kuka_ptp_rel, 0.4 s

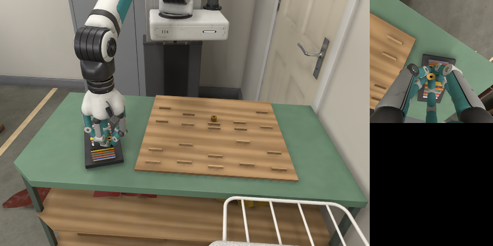R joints 20 58 61 0 62 105, 716 -232 74, 0 0 -100, -56 -83 0, 13, tips 0 -15 147, 13 -5 146, 11 9 146, -8 12 146, -15 -2 147. Torso joints 712. Base. Camera 1319 -119 540, -81 12 -57, 12 99 3

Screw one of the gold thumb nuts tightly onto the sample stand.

PTP_REL {A1 -0.01, A2 0.06, A3 -0.08, A4 0.00, A5 0.04, A6 0.01}
GRIP(17.5)
SET_thumb({thumb_x 0.0, thumb_y -14.4, thumb_z 6.5})
SET_index({index_x 14.8, index_y -15.0, index_z 10.4})
SET_middle({middle_x 19.4, middle_y 9.4, middle_z 10.4})
SET_ring({ring_x -5.0, ring_y 18.9, ring_z 9.7})
SET_little({little_x -23.3, little_y 4.4, little_z 11.3})
